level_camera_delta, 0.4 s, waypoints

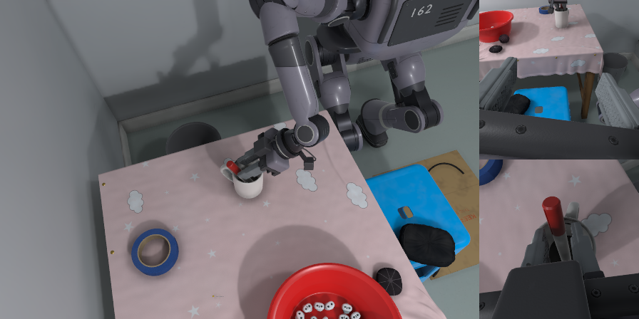R -34 791 439, -72 70 -2, -3 0 100, 29. L 664 650 619, -94 23 -26, -21 24 95, 94. Camera 899, -5 86 50, 100 6 0

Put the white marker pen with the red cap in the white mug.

R520470500500500496500
